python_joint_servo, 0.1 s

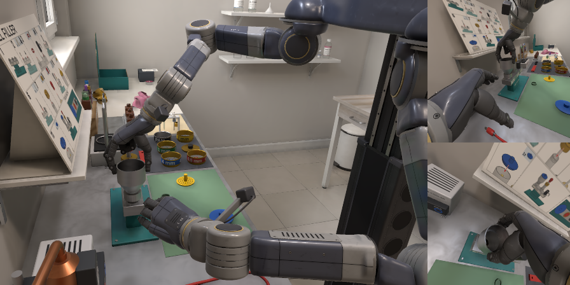R joints 39 87 -106 96 48 -64 83, 549 -156 208, -1 2 -100, 98 -18 -2, 64, tips 15 6 124, 24 85 125, 6 84 125, -10 43 56, -22 42 51. L joints 60 38 -84 83 105 -52 -44, 470 45 175, -13 -66 -74, -67 61 -42, 96, tips 15 12 123, 21 -106 124, 4 -106 125, -13 -107 122, -28 -104 102. Torso joints 650. Base. Camera 582 624 619, -28 -87 -40, -96 29 5
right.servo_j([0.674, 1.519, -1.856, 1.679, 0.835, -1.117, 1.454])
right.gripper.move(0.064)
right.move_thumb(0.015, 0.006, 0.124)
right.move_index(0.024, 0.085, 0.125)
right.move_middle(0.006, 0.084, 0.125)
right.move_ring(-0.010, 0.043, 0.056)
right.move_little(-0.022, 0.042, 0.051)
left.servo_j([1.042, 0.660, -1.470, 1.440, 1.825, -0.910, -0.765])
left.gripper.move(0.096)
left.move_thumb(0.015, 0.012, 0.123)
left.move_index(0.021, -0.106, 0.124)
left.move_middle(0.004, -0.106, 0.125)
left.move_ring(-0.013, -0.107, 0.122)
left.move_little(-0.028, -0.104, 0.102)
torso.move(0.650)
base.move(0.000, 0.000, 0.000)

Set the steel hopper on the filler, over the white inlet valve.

right.servo_j([0.512, 1.482, -1.808, 1.581, 0.851, -1.460, 1.842])
right.gripper.move(0.049)
right.move_thumb(0.019, 0.044, 0.117)
right.move_index(0.022, 0.065, 0.123)
right.move_middle(0.006, 0.067, 0.122)
right.move_ring(-0.011, 0.042, 0.056)
left.servo_j([1.039, 0.662, -1.468, 1.440, 1.826, -0.909, -0.762])
torso.move(0.649)
